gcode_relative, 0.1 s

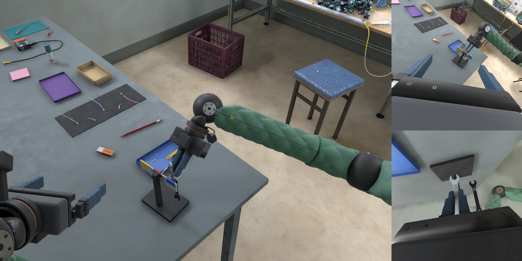R 904 161 101, -20 71 -68, -96 -28 -1, 10. L 780 447 382, 59 -61 -53, -70 -71 4, 110. Camera 361 462 851, 60 -41 -69, -57 -82 0

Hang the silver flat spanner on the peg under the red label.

T1 G91 G1 X-0.4 Y1.7 Z0.0 A0.0 B0.0 C0.0 S6.2
